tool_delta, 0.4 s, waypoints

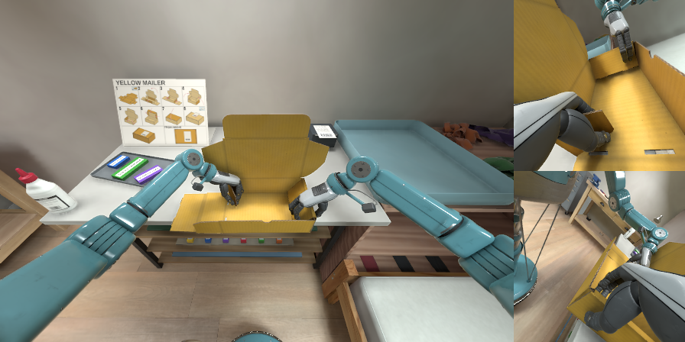R 160 479 315, -2 100 0, -100 -2 2, 36, tips 15 24 123, 21 73 125, 4 76 125. L -83 512 403, 14 96 -24, -89 2 -46, 0, tips 16 -38 124, 21 -52 126, 5 -51 123. Base. Head 0 42. Camera 1429, 0 67 74, 100 0 0

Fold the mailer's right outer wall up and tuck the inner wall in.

R498496508504500500485t501510499i500493499m500497500 L497505517498503499500t500488495i499509496m500501501 B500500500 E501500
